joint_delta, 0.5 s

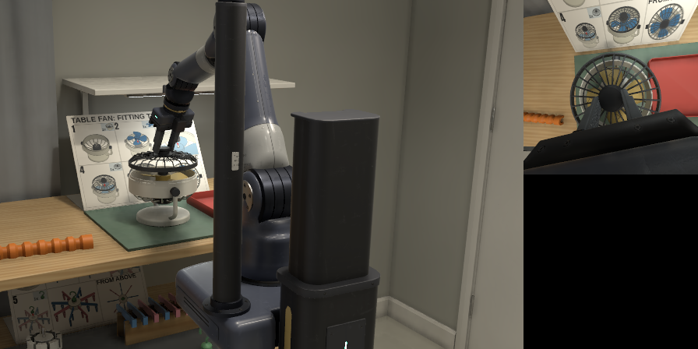R joints -1 30 79 8 48 161, 614 31 1058, 41 11 -91, 27 -96 0, 38. Torso joints 508. Base. Camera -1064 634 1416, 85 -46 -24, -47 -88 3

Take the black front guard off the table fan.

R481498480495522509462 B500500500
